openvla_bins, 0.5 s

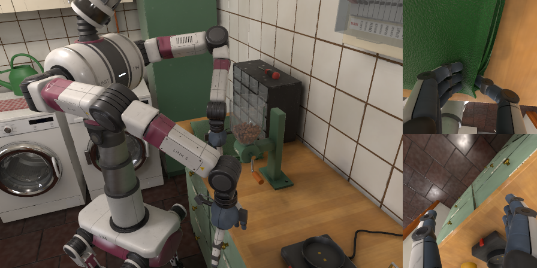R 71 300 840, 6 87 49, 47 -46 76, 126, tips 0 -75 145, 23 74 147, 0 74 147, -23 74 147. L 71 102 1309, 5 83 55, 23 53 -82, 21, tips 0 16 141, 23 -22 145, 0 -22 145, -23 -22 145. Camera 1640, -6 -87 -49

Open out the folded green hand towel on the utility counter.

128 128 128 128 128 128 255 128 128 128 128 128 128 128 128 128 128 128 128 127 124 131 128 128 128 0 128 124 128 128 133 128 128 133 128 128 133 128
